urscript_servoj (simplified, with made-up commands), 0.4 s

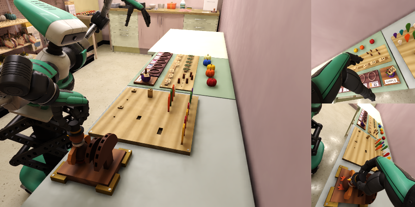R joints 100 103 -47 90 130 -105 -56, 373 -492 150, 0 1 -100, 49 87 1, 22, tips 16 29 124, 24 65 125, 7 66 124, -10 40 63, -21 40 57. L joints 155 47 -82 91 95 -104 45, 519 196 312, 0 0 -100, -100 0 0, 96, tips 15 12 123, 21 -106 124, 4 -106 125, -13 -107 122, -28 -104 102. Torso joints 86. Base. Camera 600 -956 502, 2 86 -52, 100 -1 2
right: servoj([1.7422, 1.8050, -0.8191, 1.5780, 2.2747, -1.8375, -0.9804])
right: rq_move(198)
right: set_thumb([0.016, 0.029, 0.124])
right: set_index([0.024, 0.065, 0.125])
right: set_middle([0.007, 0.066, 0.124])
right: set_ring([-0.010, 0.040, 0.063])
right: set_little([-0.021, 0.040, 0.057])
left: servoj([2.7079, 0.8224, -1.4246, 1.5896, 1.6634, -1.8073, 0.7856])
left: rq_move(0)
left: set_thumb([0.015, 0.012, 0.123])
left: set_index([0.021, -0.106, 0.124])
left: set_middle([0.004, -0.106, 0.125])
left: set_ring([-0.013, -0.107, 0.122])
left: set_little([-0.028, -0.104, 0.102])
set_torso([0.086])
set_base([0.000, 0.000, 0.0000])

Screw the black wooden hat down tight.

right: servoj([1.7519, 1.9451, -0.8446, 1.7184, 2.2164, -1.6422, -0.7042])
right: rq_move(238)
right: set_thumb([0.016, 0.045, 0.120])
right: set_index([0.023, 0.058, 0.123])
right: set_middle([0.005, 0.058, 0.122])
right: set_ring([-0.010, 0.040, 0.060])
right: set_little([-0.021, 0.040, 0.054])
left: servoj([2.7096, 0.8213, -1.4238, 1.5884, 1.6638, -1.8088, 0.7855])
set_base([0.000, 0.000, -0.0001])
